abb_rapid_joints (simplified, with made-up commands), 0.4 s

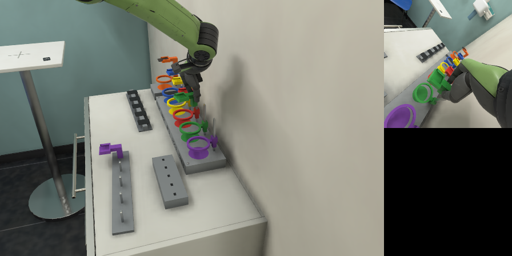R joints -53 86 48 51 55, 278 -693 175, 11 -19 -98, 86 51 -1, 6, tips 16 31 124, 16 59 125, 7 45 62, -10 43 56. Torso joints 903. Base. Camera -556 -747 602, 84 6 -54, 7 -100 0
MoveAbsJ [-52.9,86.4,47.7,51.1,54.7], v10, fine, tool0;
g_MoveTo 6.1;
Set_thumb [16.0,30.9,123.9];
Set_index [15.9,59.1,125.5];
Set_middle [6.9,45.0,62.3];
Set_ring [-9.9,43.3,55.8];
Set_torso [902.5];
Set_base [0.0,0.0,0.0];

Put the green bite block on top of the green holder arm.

MoveAbsJ [-48.3,83.9,45.6,44.9,57.4], v100, fine, tool0;
g_MoveTo 0.0;
Set_thumb [17.3,41.9,120.9];
Set_index [17.5,48.8,121.7];
Set_middle [6.8,45.0,62.2];
